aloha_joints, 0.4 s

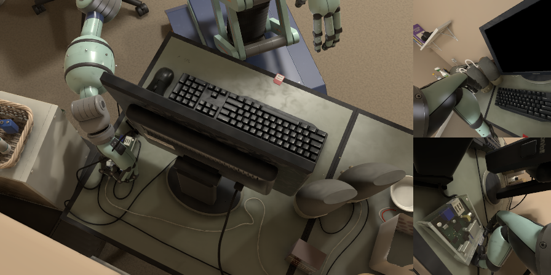R joints 26 56 -7 68 70 -57 -82, 593 -617 15, 36 -47 -81, 64 75 -15, 9, tips 16 29 107, 18 62 108, 6 45 65, -10 42 58. L joints 111 5 -81 93 73 -98 85, 505 -93 330, 0 0 -100, -100 0 0, 96, tips 15 12 123, 21 -106 124, 4 -106 125, -13 -107 122. Torso joints 292. Camera 1006 -490 1240, -34 10 -94, 33 94 -2
[1.930, 0.095, -1.409, 1.628, 1.275, -1.716, 1.489, 1.00, 0.015, 0.012, 0.123, 0.021, -0.106, 0.124, 0.004, -0.106, 0.125, -0.013, -0.107, 0.122, 0.461, 0.974, -0.128, 1.191, 1.216, -1.003, -1.431, 0.10, 0.016, 0.029, 0.107, 0.018, 0.062, 0.108, 0.006, 0.045, 0.065, -0.010, 0.042, 0.058, 0.292]

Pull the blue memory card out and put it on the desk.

[1.929, 0.095, -1.410, 1.626, 1.274, -1.715, 1.486, 1.00, 0.015, 0.012, 0.123, 0.021, -0.106, 0.124, 0.004, -0.106, 0.125, -0.013, -0.107, 0.122, 0.224, 0.990, -0.031, 1.385, 1.110, -0.716, -1.391, 0.00, 0.017, 0.033, 0.104, 0.019, 0.056, 0.106, 0.006, 0.045, 0.064, -0.010, 0.043, 0.057, 0.292]
